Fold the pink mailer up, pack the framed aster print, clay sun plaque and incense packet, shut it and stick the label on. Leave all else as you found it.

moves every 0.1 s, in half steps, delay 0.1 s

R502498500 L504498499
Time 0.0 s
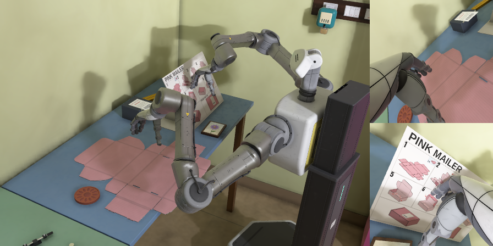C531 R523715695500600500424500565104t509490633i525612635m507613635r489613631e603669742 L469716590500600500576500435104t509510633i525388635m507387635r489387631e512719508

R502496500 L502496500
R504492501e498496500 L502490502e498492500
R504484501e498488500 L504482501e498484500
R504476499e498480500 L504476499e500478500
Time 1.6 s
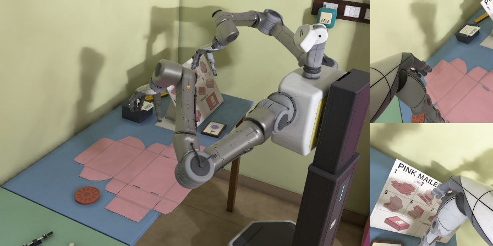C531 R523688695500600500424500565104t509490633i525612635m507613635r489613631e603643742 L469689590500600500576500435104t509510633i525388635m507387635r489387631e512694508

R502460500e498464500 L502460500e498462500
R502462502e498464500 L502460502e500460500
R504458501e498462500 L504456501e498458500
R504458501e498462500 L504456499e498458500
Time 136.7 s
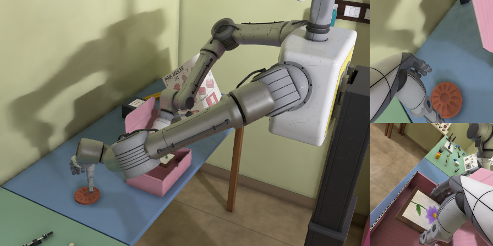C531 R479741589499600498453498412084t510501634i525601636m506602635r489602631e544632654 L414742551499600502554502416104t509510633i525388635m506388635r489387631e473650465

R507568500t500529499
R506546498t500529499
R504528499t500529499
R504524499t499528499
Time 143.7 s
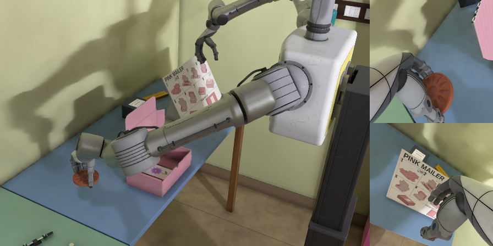C531 R529678700533592478424540551060t512513634i525589636m506589635r489590631e614587683 L415735551498600502553502415088t510503634i525400636m506398635r489403631e472646461

L588484434499510498500t499465500r501505500
L591494435501510497500t499466500
L592500436501508497500t499467500
L593500441501508497500t499467500
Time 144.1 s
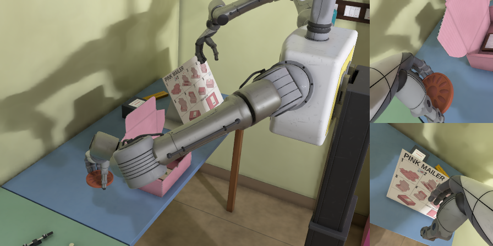C531 R529678700533592478424540551060t512513634i525589636m506589635r489590631e614587683 L432729539498600502547502412087t510503634i525400636m506398636r489403631e478642443

L595500458501510497500t499468500i498517500
L595502487499512498500t499468500
L579502536499512498500t499468500
L559502578499510498500t499468500e480536549
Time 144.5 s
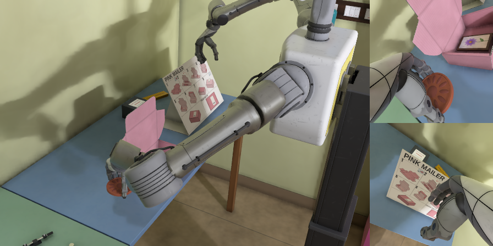C531 R529678700533592478424540551060t512513634i525589636m506589635r489590631e613587683 L452729531498600502541502409087t510503634i525400636m506398636r489403631e487643430

L549502599499510498500t499469500i498516500m500509499e472540569
L546500601500510500500t499470500e475542574
L548498598502510499500t498470500e479540577
L549498595502510499500t498472501m500508500r500504500e481538580
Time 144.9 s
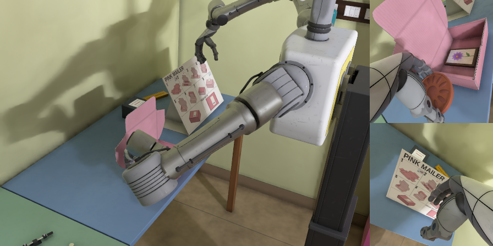C531 R528678700533592478424540551060t512513634i525589636m506589635r489590631e613587683 L463730550499600501534501406087t510503634i525400636m506398635r489403631e483652442

L547498596501508502500t498473501i499514500e483536586
L547498596501508502500t498475501m500507500e486534591
L546498597500510500500t498476502i499513501
L542508592500510500500t498476502
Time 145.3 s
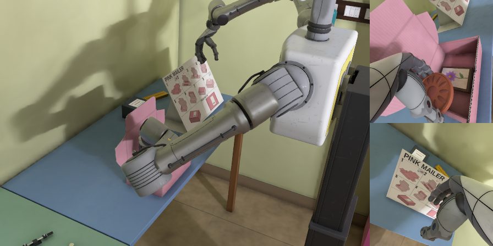C531 R529678700533592478424540551060t512513634i525589636m506589635r489590631e613587683 L473730572499600502527502404088t510503634i525400635m506398635r489403631e479660460

L536538575503508501500t498476502i498512501
L527566552503504501500t498473501i498514500
L514578522t498468500i498517500m500509500
L506576501t499467500
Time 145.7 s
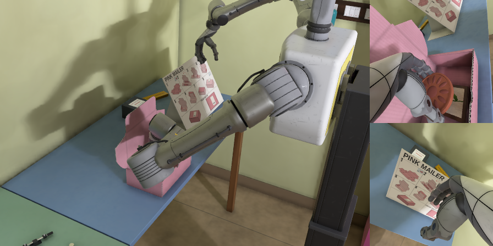C531 R529678701533592478424540551060t512513634i525589636m506589635r489590631e613587683 L481739589500600501522501402088t510503634i525400636m506398635r489403631e481669477

L501558494t498467500
L500540493t498469500
L499528496t498470500
L501520497500500500500t498479501i499512501m500507500r500503500
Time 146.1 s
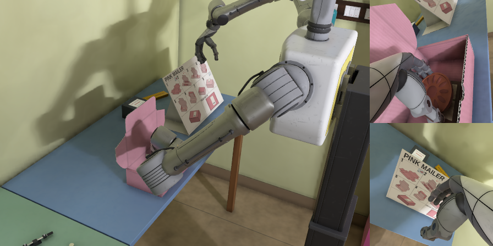C531 R529678700533592478424540551060t512513634i525589636m506589635r489590631e613587683 L481752590500600502522502402087t510503634i525400636m506398635r489403631e487676479

L501510497t499494501i500503500m500502500r500501500
Lt500500501i500499500m500499500r500499500
hold
Lt500499500i500499500m500499500r500498500
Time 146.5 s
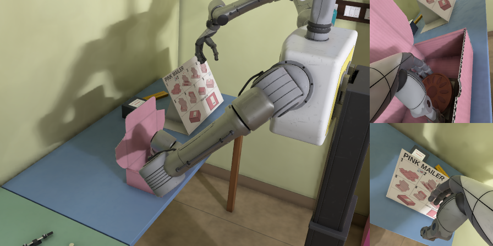C531 R529678700533592478424540551060t512513634i525589636m506589635r489590631e613587683 L481755590500600502522502402089t510505634i525400636m506398635r489403631e488678480

Lt500499500i500499500m500499500
Lt500502499i500497500m500496500r500496500
Lt499504499i500492500m500491500r500492500
Lt499504499i499495500r500490500
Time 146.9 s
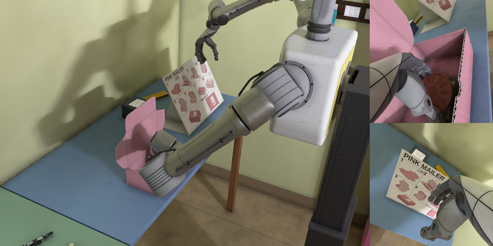C531 R529678700533592478424540551060t512513634i525589636m506589635r489590631e613587683 L481755590500600502522502402092t509506634i525398636m506396635r489401631e488678480

Li500494500r500491500
Lm500499500r500494500
hold
Li500499500
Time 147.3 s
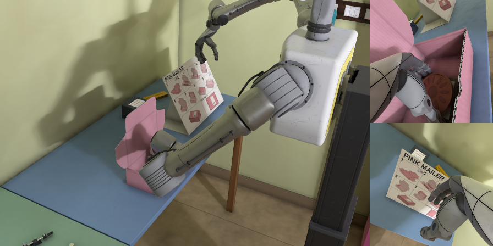C531 R529678700533592478424540551060t512513634i525589636m506589635r489590631e613587683 L481755590500600502522502402104t509510633i525389635m506388636r489388631e488678480

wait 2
L501452497e478474496
L501406497500498500500e462452489
L500390493500496500500e460444486
L496394483500494500500t501496501i500504501m500501500r500502500
